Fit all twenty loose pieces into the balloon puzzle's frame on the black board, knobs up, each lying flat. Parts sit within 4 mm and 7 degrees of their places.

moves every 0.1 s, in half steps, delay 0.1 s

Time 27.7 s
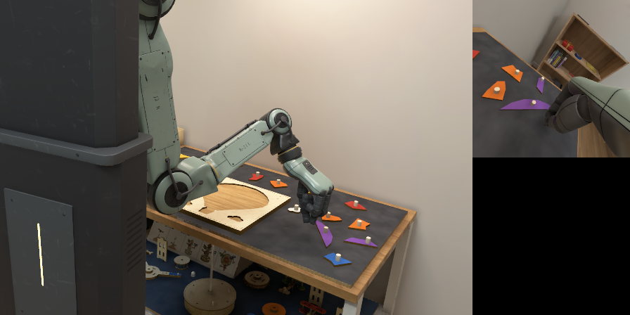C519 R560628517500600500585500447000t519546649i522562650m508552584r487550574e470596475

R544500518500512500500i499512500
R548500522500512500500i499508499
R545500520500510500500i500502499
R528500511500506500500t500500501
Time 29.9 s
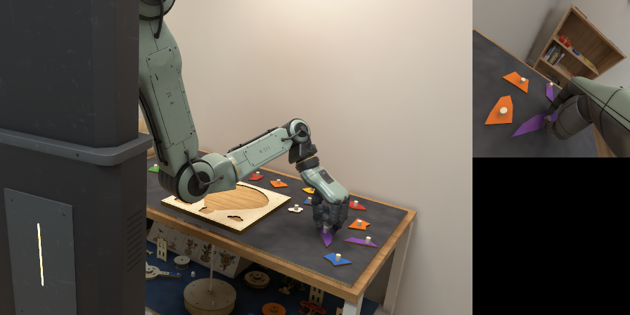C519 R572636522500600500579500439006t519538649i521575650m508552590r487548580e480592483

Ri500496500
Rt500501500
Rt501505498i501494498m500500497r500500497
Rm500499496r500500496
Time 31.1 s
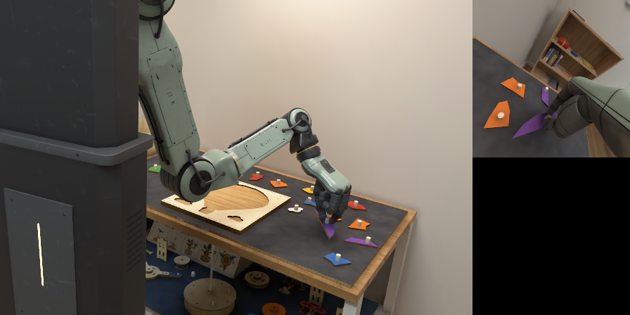C519 R572628522500600500579500439000t520543648i522570650m508552580r487550571e481592483

hold
hold
R496496505500498500500
R491492512500496500500
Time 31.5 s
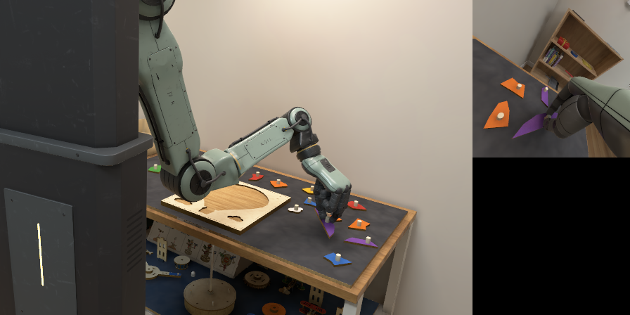C519 R572628522500600500579500439000t520543648i522570650m508553578r487550570e481592483

R477490528500488500500
R460486547500480500500
R444486566501472502500
R432488580501466502500
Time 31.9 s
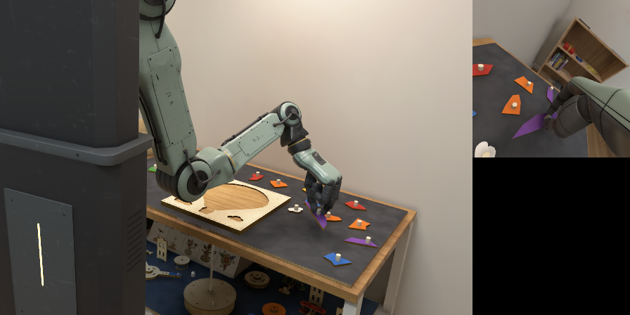C519 R563625532500600500587500451000t520543648i522570650m508553578r487550570e477593484

R425492589500462500500
R424496592500462500500
R424500592501462502500
R425500593501460502500
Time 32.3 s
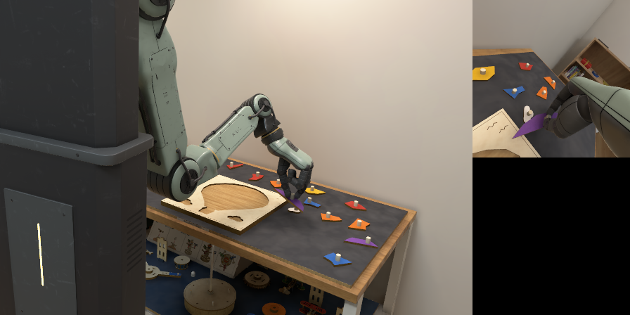C519 R546624551501600499597499478000t520543648i522570650m508553578r487550570e471594486

R423500593501460502500
R424502592504460502500
R428506590504462502500
R433510582501466502500
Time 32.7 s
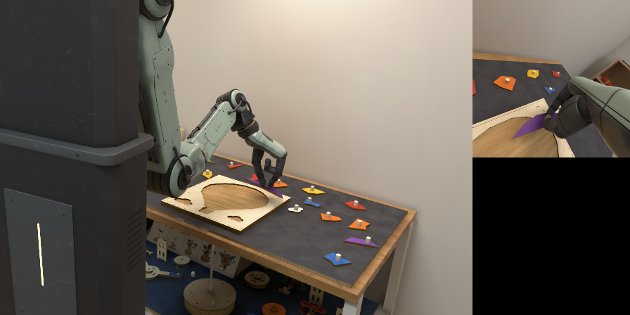C519 R529624571500600500600500507000t520543648i522570650m508553578r487550570e468593489

R446512565501472502500
R461512549503480501500
R479510527503488501500
R493508511501494502500
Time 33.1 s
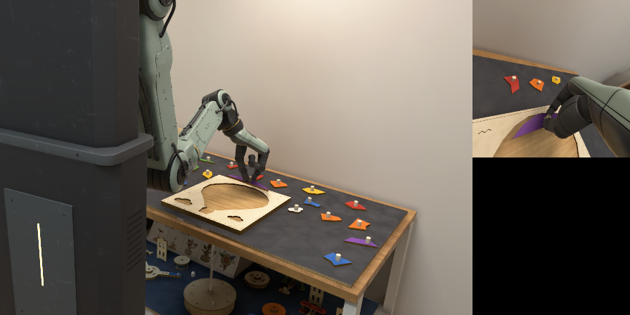C519 R520627582501600500597499523000t520543648i522570650m508553578r487550570e466592492

hold
R500500500
hold
hold
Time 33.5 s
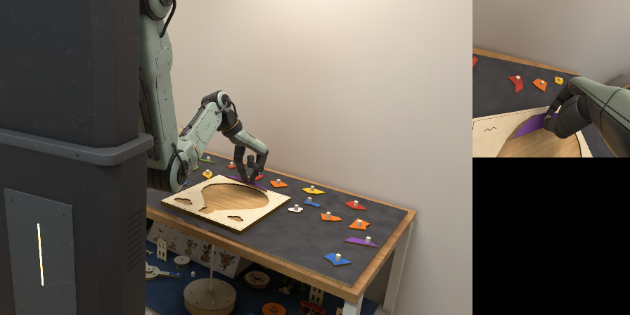C519 R520627582500600500597500524000t520543648i522570650m508553578r487550570e466593492

R500500500
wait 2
R498508501502500496500
R498514501502502492500
R497518499
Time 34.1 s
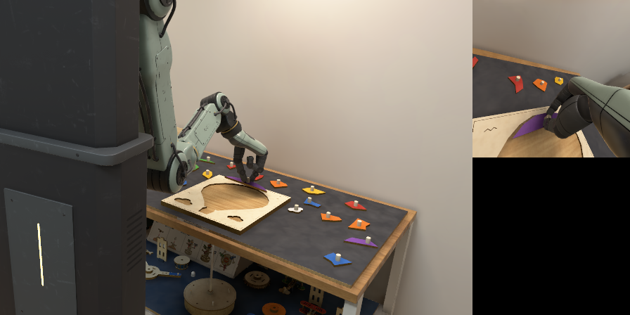C519 R520629583503600501597497523000t520543648i522570650m508553578r487550570e465593491

R498518501
R502518499
R503514501502500499500
R503508505
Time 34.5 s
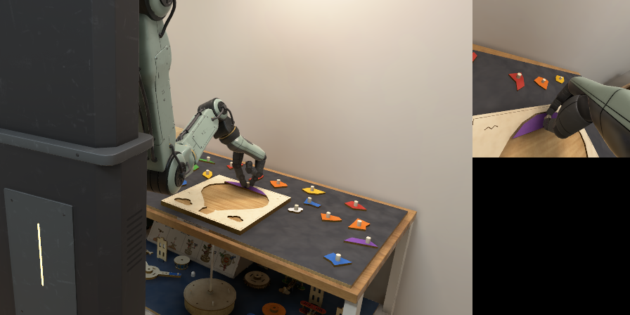C519 R520633583504600501597496523000t520543648i522570650m508553578r487550570e465593490

R505504509
R503504505
hold
Rt502505499r500501499
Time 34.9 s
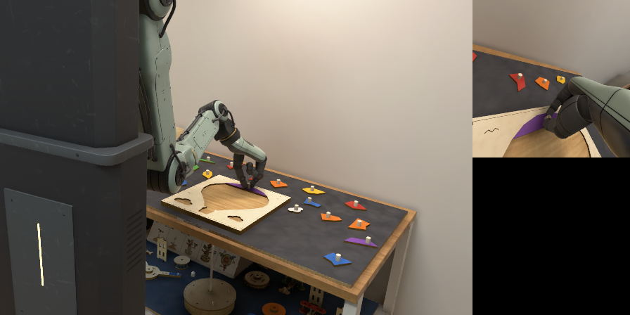C519 R520633584504600501597496523000t519543648i522570650m508553578r487550570e465593491

hold
R500502500
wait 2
Rt501503499i500497499
Rt499500500i500499500
Rt500499500i500501500
Rt500499500i500501500
Rt500499500i500501500
Rt500498500i500502500
Rt500496500i499504500
Rt501495500i500503500
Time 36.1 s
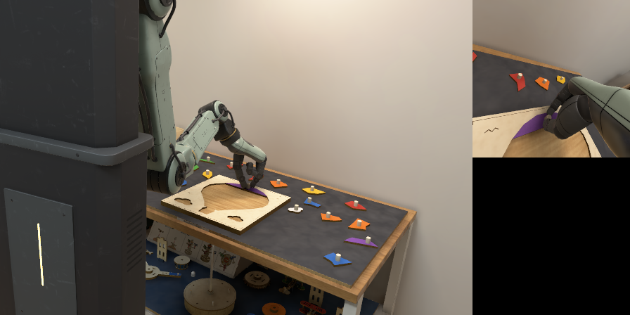C519 R520634584504600502597496523003t519541648i522572650m508553578r487551569e465593491

hold
Rt500496501
R500496500
R500490500
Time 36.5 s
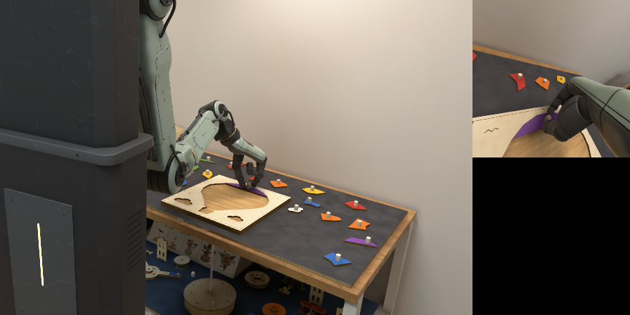C519 R520633584504600501597496523008t520537649i522574650m508553578r487551569e465593491

R501480502m500500502r500499502
R501470502t500501500i499501500m500498504r500498506
R503466510498502501500m500497505r500498508
R508466525498506501500m500498505
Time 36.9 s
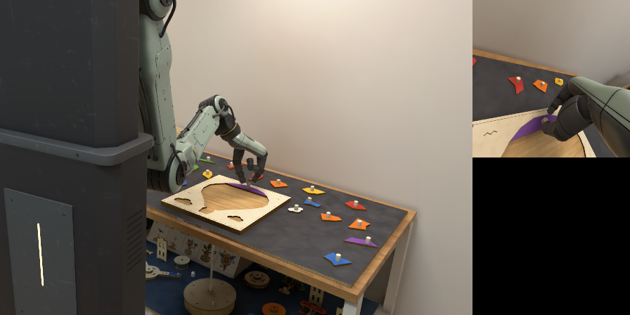C519 R521627585504600501597496523008t520536649i521575650m508551582r487549574e466592493

R514476550499512503500m500500503r500499505
R521488578499518503500m500500503
R526498590499520503500m500500503
R523504582501518502500m500500503r500500501
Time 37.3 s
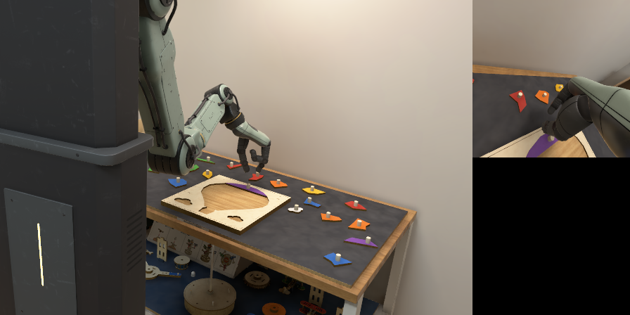C519 R525624600502600500599498511007t520537649i521575650m508550586r487548579e470584511

R521506571501516502500m500501502
R520508565501516502500
R516510558501514502500m500501501
R513514548500510500500m500501501
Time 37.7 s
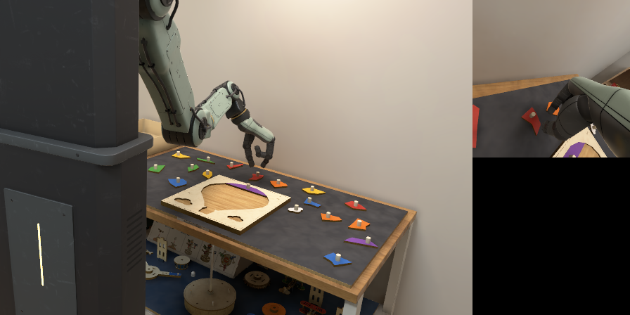C519 R529626614500600500600500498008t520537649i521575650m508551588r487548580e475571528

R507512528500506500500m500501502
R502508511
hold
R500500500
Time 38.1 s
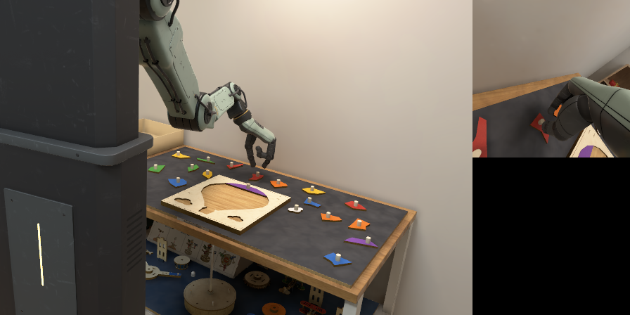C519 R530628618500600499600500496008t520537649i521575650m508552590r487548580e476567533

hold
hold
hold
hold
R500510500
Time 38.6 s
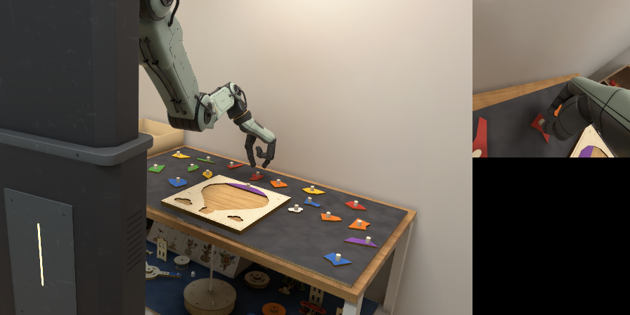C519 R530628618500600500600500496008t520537649i521575650m508552590r487548580e476567533

R500520500
R501526502
R499526503
R498522501
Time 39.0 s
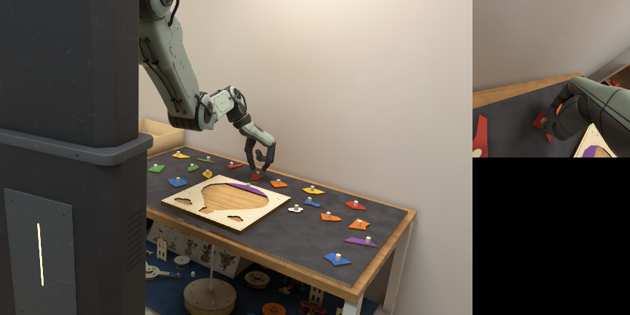C519 R530633618500600499600500496008t520537649i521575650m508552590r487548580e476566533

R499516498
hold
R500502500
Rt500502500i500499500
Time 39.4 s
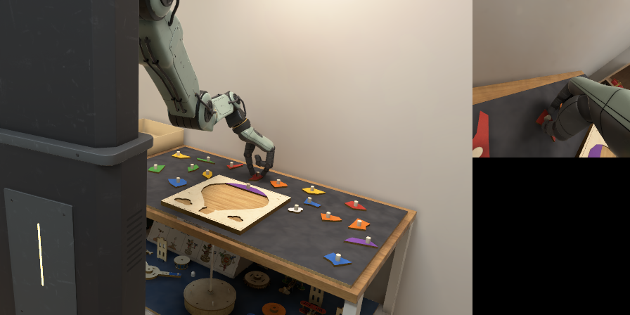C519 R530636618500600500600500496008t520537649i521575650m508552590r487548580e476566534

Rt500505500i501495500
Rt500505500
Rt500504500i501495500
Rt500504499i500497499m500500499r500500499
Rt500507498i500494498m500500496r500500496
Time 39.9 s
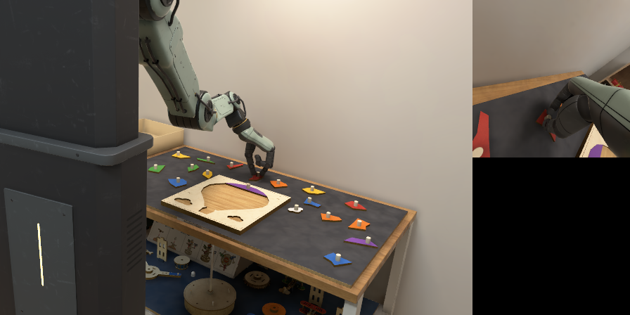C519 R530636619500600500600500496001t520541649i522571650m508552590r487548580e476566534

hold
R500492500m500500496r500500496
R500484500m500500496r500500497
R500474500m500500496r500500497
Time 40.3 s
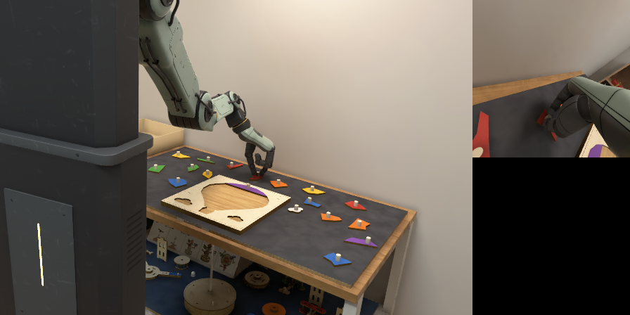C519 R530635619500600500600500496000t519543648i521570650m508552585r487548575e476566533

R500468500m500500496r500501497
R500472500
R500482500500500500500m500500496r500501497
R500492500
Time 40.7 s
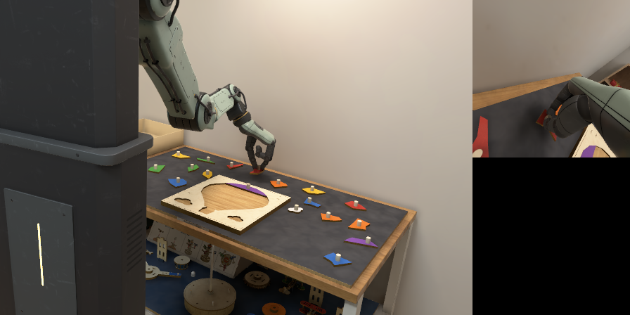C519 R530629618500600500600500496000t519543648i521570650m508552581r487549572e476567533

hold
Rm500501499r500501499
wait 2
R499496498500498500500
R497492495500492500500
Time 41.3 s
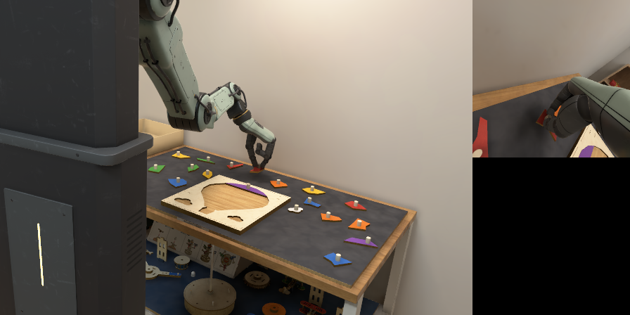C519 R530628619500600500600500496000t519543648i521570650m509553578r487551569e476567532

R491488489500480500500
R484486484500468500500
R478486478500456500500
R476488475500448500500
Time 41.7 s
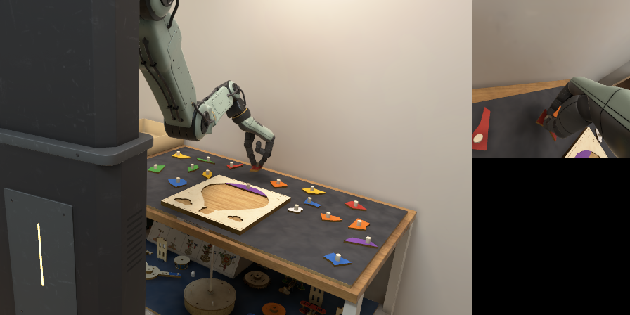C519 R527625616500600500599500515000t519543648i521570650m509553578r487551569e474576523

R474492471501442502500
R471496471501438502500
R470500469500438500500
R470500469500438500500
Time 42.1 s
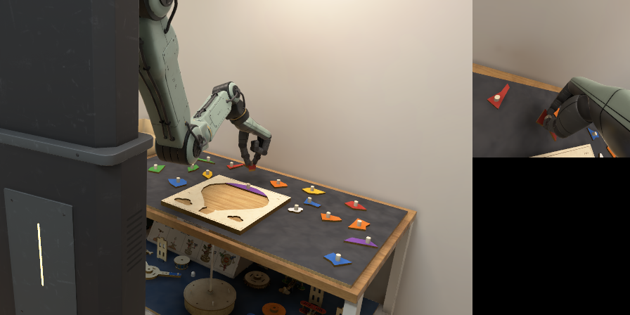C519 R521624610500600500582500557000t519543648i521570650m509553578r487551569e472586507

R470502469501436502500
R470502469501436502500
R471500471501436502500
R471500471499436503500
